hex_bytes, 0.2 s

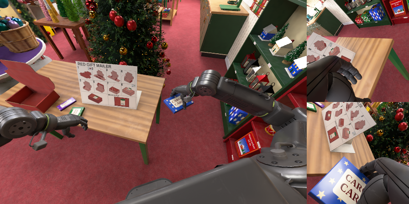R 124 445 366, -2 100 -6, -54 4 84, 81, tips 13 -10 103, 18 87 105, 4 86 105, -10 86 103, -23 84 88. L -322 466 214, -9 100 -4, -66 -9 -74, 37, tips 13 -15 105, 18 -64 105, 3 -64 105, -10 -65 102, -23 -67 92. Base. Head -16 51. Camera 684, 0 78 63, 100 0 0

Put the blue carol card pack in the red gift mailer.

80080080080080080023B8008008008008008008008008008008008008008008008008008008008008008A180080080080080080080080080080080080080080080082DAE969D800800
